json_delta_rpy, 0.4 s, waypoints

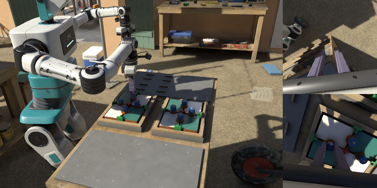R 445 -79 69, 0 1 -100, -2 -100 -1, 24. L 377 411 126, 0 0 -100, 60 80 0, 29. Camera 557 -1146 659, -6 87 -48, 100 4 -4

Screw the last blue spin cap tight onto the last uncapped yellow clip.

{"right": {"position": {"x": 0.3, "y": 1.3, "z": -0.2}, "rotation": {"roll": 0.0, "pitch": 0.8, "yaw": -51.8}, "grip": 0.00}, "left": {"position": {"x": 0.2, "y": 0.1, "z": -0.2}, "rotation": {"roll": 0.0, "pitch": 0.0, "yaw": 0.1}}}
